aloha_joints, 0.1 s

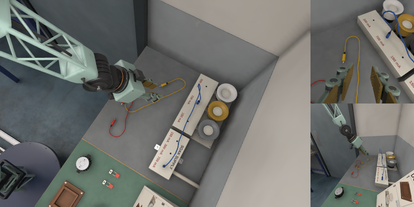R joints 37 45 111 7 -11 -9, 747 -558 154, 43 -36 -83, -60 -80 3, 44. Torso joints 197. Base. Camera 443 -705 969, 30 13 -94, 51 -86 4
[0.652, 0.792, 1.944, 0.129, -0.184, -0.150, 0.25, 0.197, 0.000, 0.000, 0.000]

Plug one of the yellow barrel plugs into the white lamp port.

[0.626, 0.784, 1.921, 0.125, -0.020, -0.165, 0.25, 0.196, 0.000, 0.000, 0.000]
